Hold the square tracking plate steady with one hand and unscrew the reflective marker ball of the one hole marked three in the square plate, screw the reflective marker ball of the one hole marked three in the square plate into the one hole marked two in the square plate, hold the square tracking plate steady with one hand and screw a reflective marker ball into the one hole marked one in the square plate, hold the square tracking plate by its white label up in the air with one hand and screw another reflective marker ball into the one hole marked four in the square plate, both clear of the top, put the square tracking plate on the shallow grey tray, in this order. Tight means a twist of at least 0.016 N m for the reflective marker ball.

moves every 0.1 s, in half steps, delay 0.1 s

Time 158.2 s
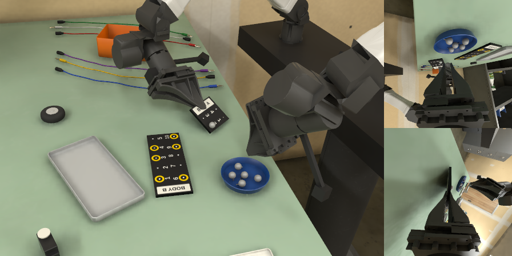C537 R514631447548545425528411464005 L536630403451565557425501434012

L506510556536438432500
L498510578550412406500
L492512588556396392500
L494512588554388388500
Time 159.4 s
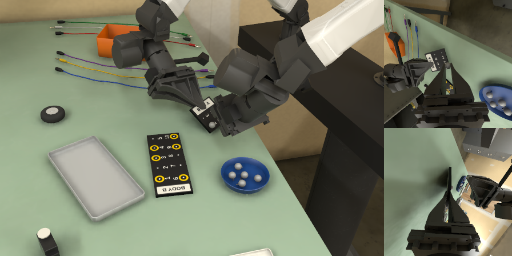C537 R514631447548545425528411464005 L532631435471580552559558444012

L472526550510442456500
L472528532504466478500
L474528516500486494500
L476522506
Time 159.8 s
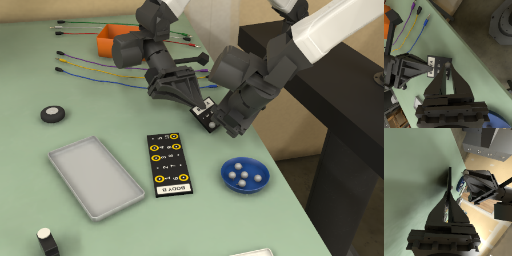C537 R514631447548545425528411464005 L530634443475583550582546465012

hold
hold
hold
hold
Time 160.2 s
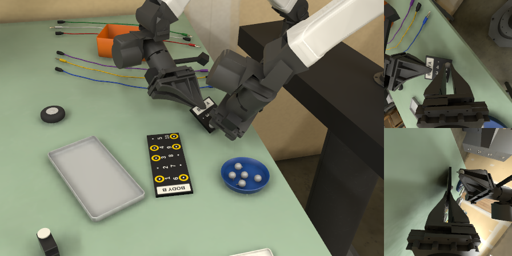C537 R514631447548545425528411464005 L529635444475583550582546466012

hold
L484514502502496506500
L484522502506496508500
L486528500506496508500
L498536498506496504500
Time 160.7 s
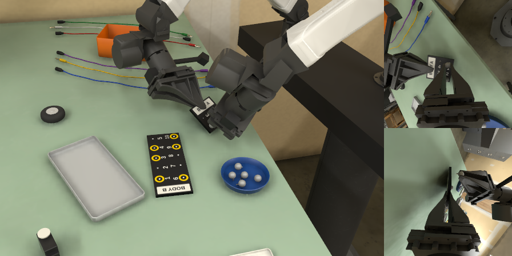C537 R514631447548545425528411464005 L527635444470581551580550467012

hold
hold
L504518502
hold
